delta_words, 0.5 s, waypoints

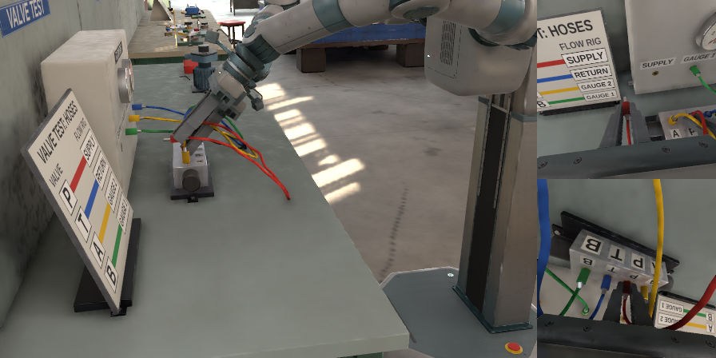R -204 438 1290, -63 70 -33, 46 0 -89, 15. L -192 353 1126, -70 71 -12, -16 0 99, 15. Base. Camera 526, -1 38 93, 100 2 0

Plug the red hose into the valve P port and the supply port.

R left 1 up 2 away 1 tipaway 0 close 15 L up 1 tipaway 0 close 15 B501500500
